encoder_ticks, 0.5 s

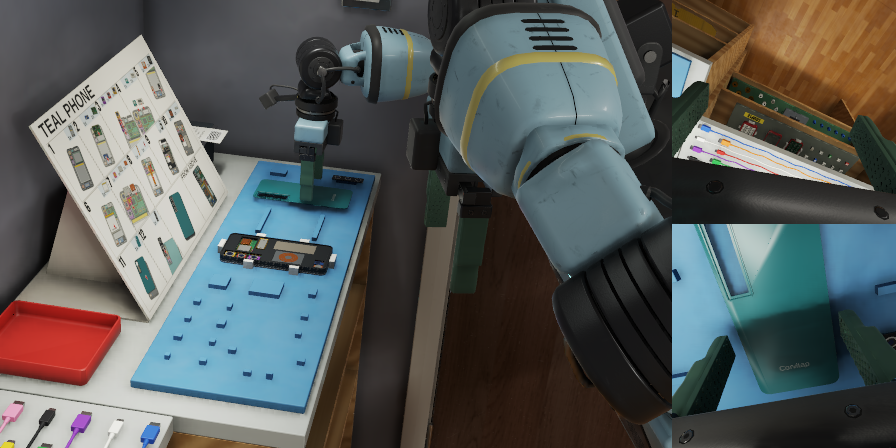R joints 120 96 -91 97 -90 89 17, 375 -606 43, 0 0 -100, -26 -97 0, 82. L joints 160 40 -81 114 -46 106 -97, 330 156 335, 0 0 -100, 0 100 0, 110. Torso joints 375. Base. Camera 538 923 744, -12 -88 -45, -99 10 7
3410,3135,1012,3154,1026,3066,2238,82,3869,2500,1122,3345,1529,3253,948,110,375,0,0,2048

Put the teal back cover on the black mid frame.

3399,3135,1004,3151,1029,3045,2235,82,3869,2500,1122,3346,1528,3253,948,110,375,0,0,2048
